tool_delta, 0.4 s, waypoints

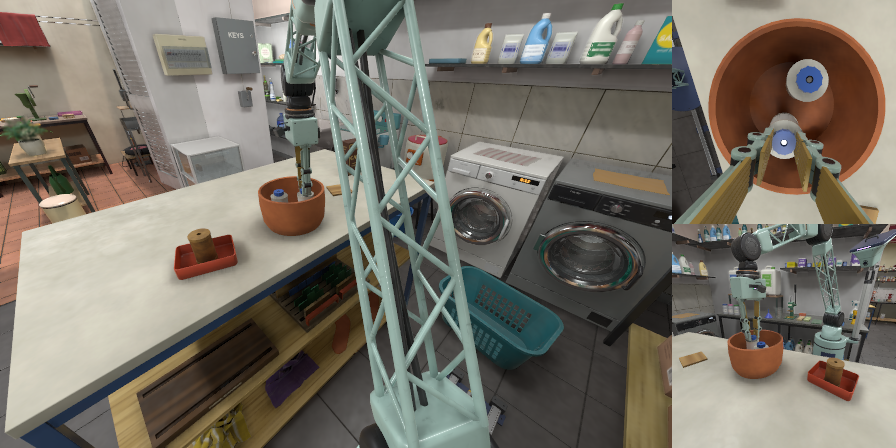R -114 382 860, 0 100 0, -38 0 92, 32. Camera 526, 0 53 85, 100 0 0

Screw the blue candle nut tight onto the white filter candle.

R500500512500500495493
